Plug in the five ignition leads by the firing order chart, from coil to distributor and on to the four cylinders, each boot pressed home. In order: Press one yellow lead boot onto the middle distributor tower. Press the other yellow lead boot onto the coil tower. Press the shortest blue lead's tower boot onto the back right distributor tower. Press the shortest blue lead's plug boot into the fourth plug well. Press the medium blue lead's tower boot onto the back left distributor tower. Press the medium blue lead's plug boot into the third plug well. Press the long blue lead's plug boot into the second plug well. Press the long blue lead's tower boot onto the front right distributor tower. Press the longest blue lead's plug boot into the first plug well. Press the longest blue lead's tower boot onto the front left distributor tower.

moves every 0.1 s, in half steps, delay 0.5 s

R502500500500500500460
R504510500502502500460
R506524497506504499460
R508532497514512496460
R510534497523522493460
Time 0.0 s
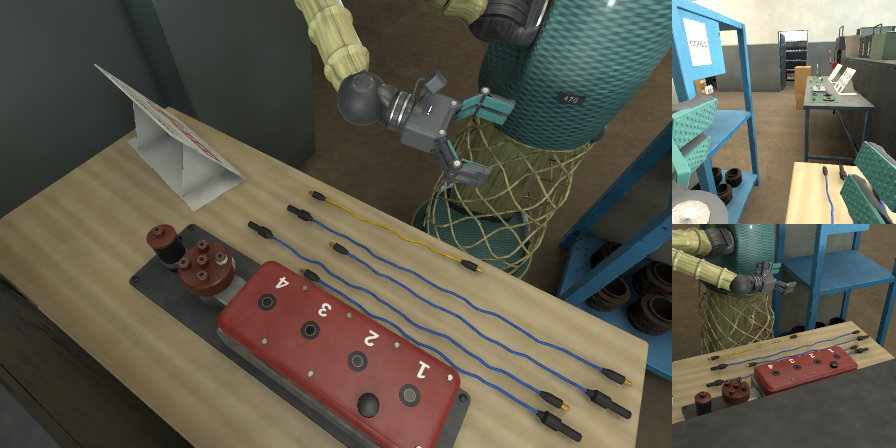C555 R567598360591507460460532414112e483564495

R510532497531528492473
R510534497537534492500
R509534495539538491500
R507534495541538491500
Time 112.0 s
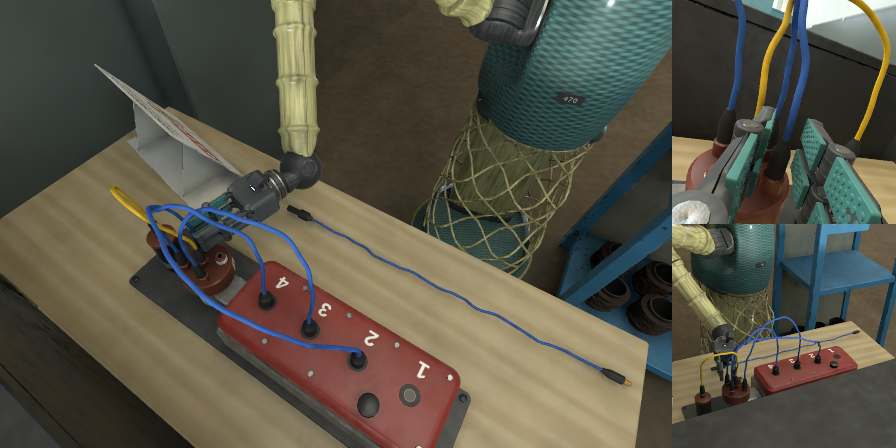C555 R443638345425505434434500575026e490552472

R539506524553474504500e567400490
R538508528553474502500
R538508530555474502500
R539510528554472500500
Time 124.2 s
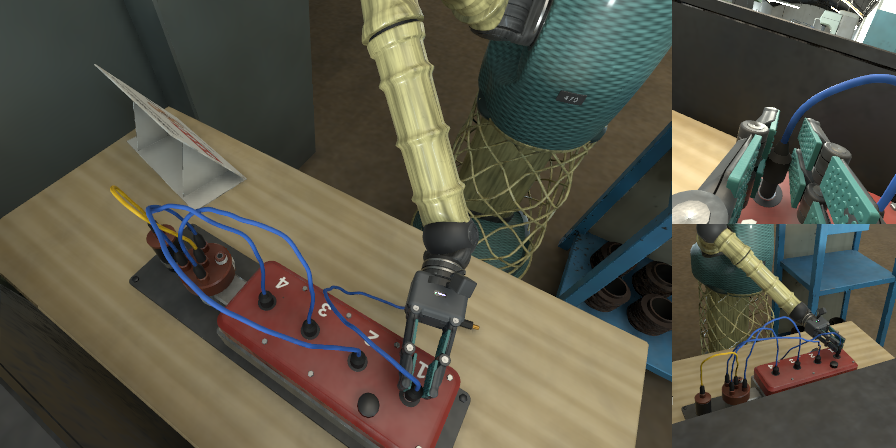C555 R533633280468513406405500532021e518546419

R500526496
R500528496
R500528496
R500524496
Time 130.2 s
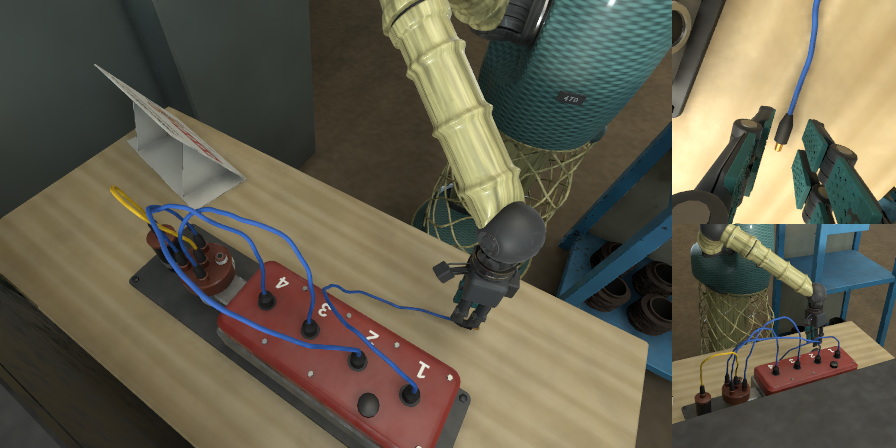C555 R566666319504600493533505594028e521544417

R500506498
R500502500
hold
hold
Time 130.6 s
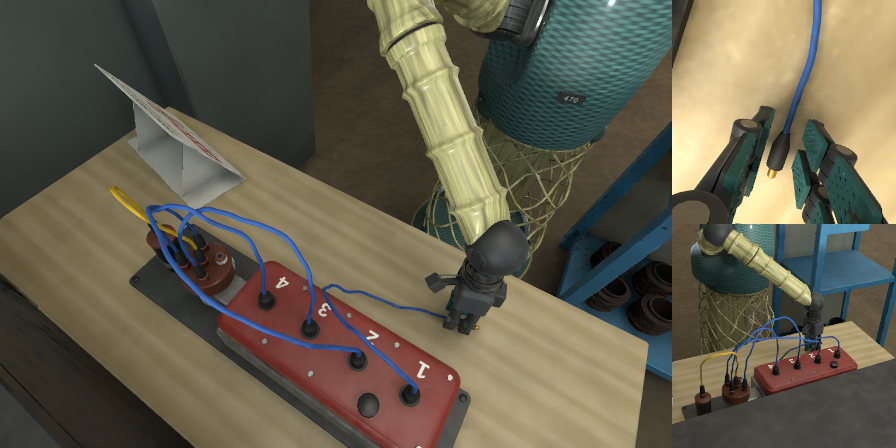C555 R566674320503600493534505594028e521549413

R502500500500500500480
hold
hold
R500500500
hold
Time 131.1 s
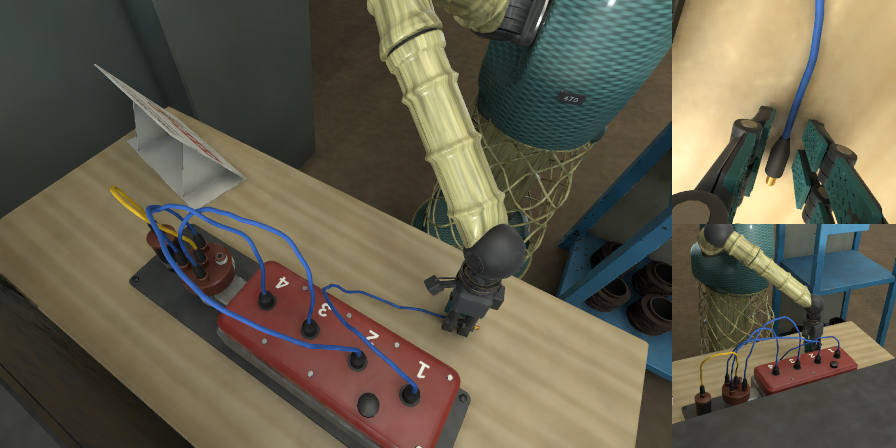C555 R566675319503600493534505594028e521549413

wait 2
R500482502
R500462504500500502500
R500436514500498504500
R499420526503494510500
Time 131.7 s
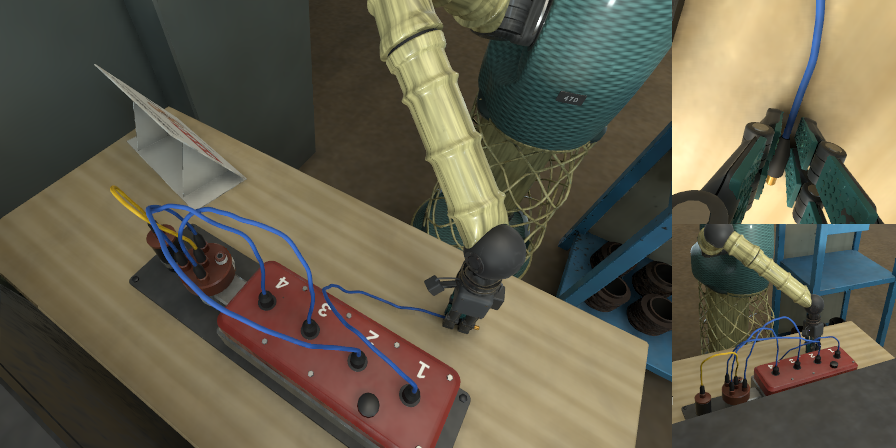C555 R566675319503600493534505594015e521549413

R497408543504490518500
R495408561507486523500e520424550
R489412578505482530500
R482422589506480532500
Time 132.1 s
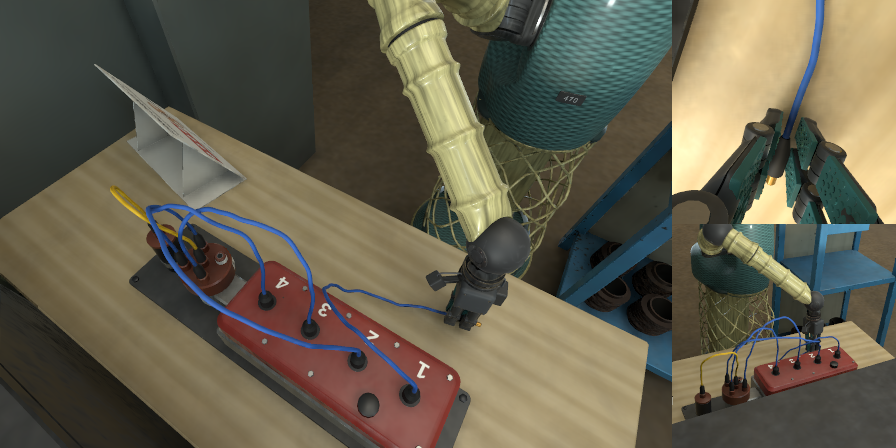C555 R566665322501600493533506594015e521545416

R477428593506480532500
R471434596504480532500
R459440595502478532500
R450444592502478532500
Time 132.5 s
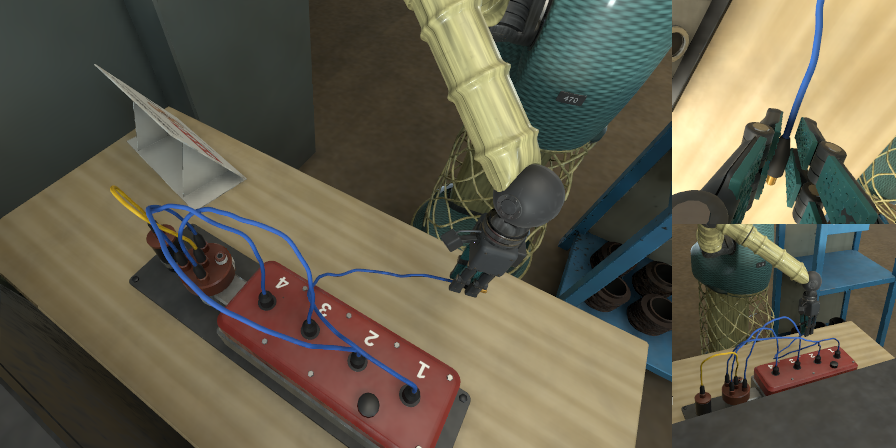C555 R564648333487599495522508597015e525528428

R440448588502478530500
R429450581500478530500e492468602
R418452572498478532500e488478602
R409458563496478533500
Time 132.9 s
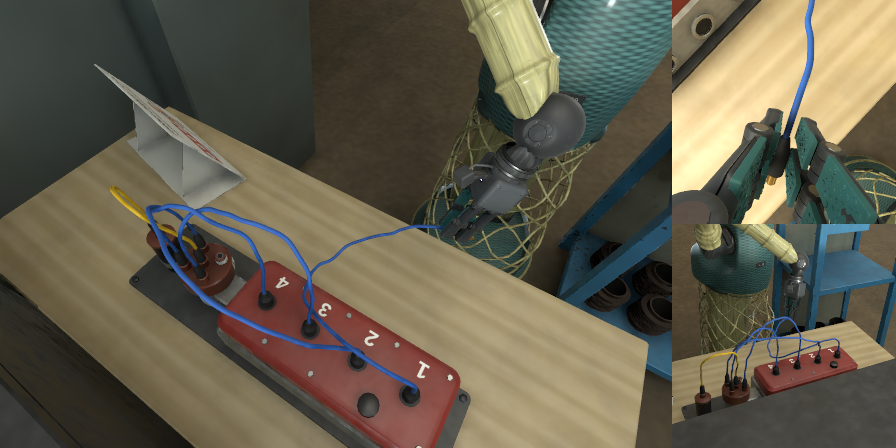C555 R556632356463593491502511599015e529512446

R399464550494478533500
R394470539492478533500
R388480521492478533500
R386488505490480531500
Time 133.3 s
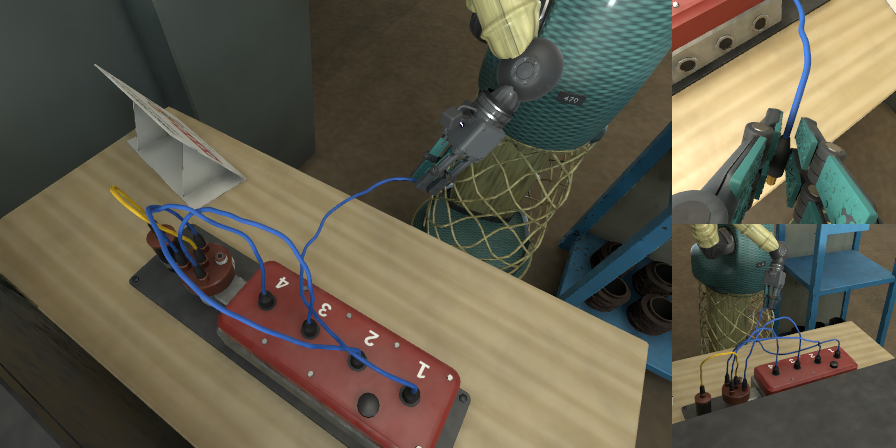C555 R542623371448584483485511598015e527505468

R388500487488478532500
R390510473488478534500
R397518460486478534500
R403522447486480534500
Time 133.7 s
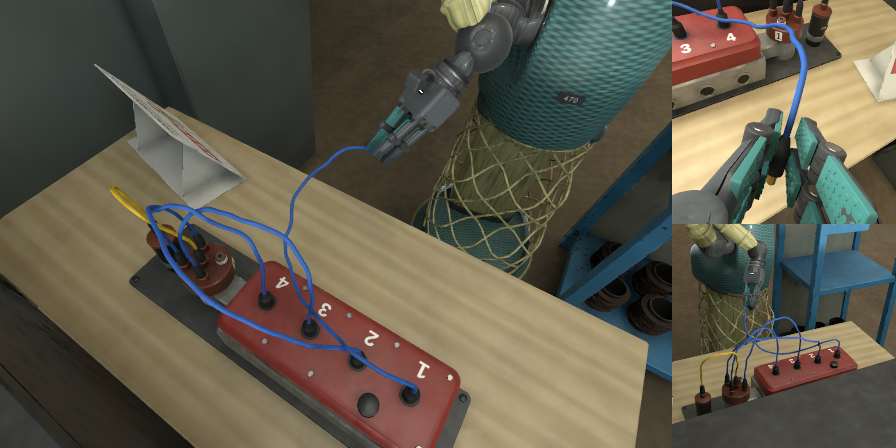C555 R519616379435569469466511594015e521507489

R408526440484480534500
R412528434482478534500
R415530429482478534500e443582462
R419530427482480532500e450580453
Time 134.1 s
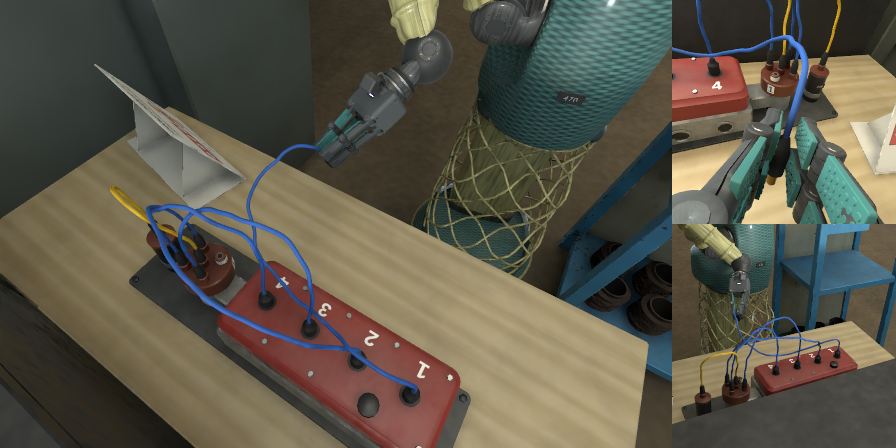C555 R495618374427549452449509586015e511517494

R420530423483484528500e457576447
R423528425487488524500e469566443
R432524434492492515500e482548448
R447520446e491532457
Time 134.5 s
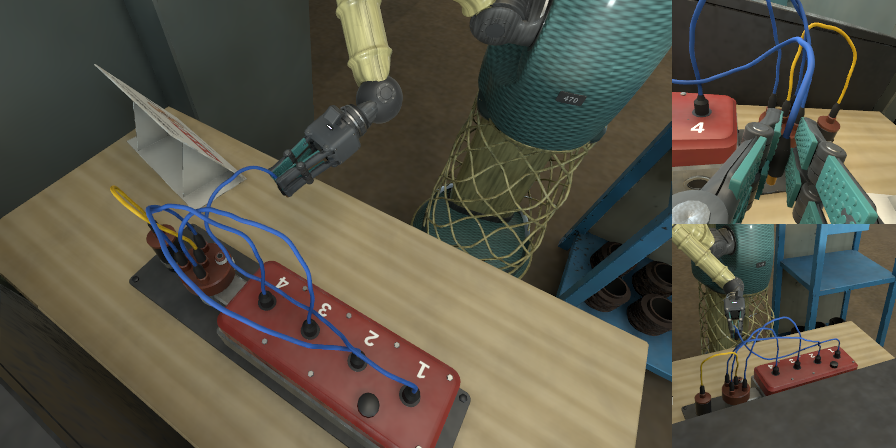C555 R476624360426525437436504577015e499532487

R466512464e496518470
R479506478e500508480
R491502489
hold
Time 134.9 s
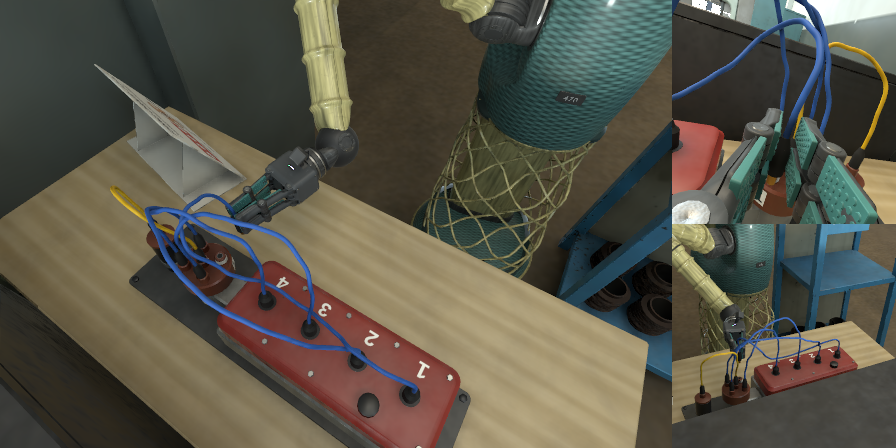C555 R458630342430506429429500570015e492546474

hold
hold
hold
hold
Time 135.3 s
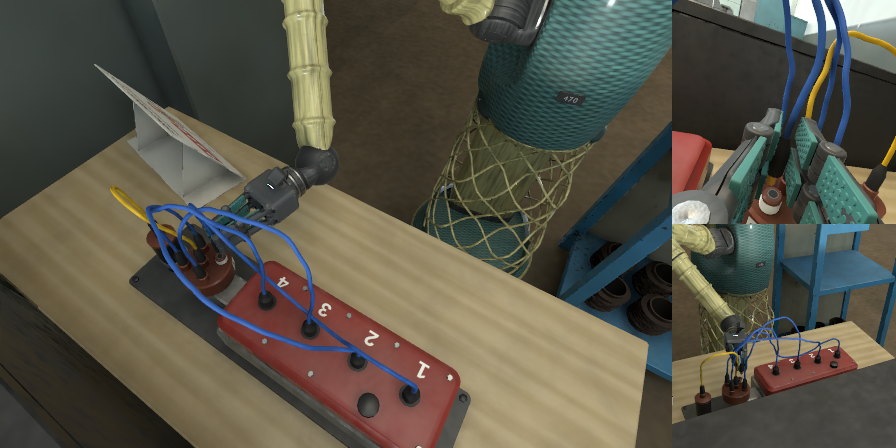C555 R454632338430506429429500570015e492548469

hold
R500498500
hold
hold
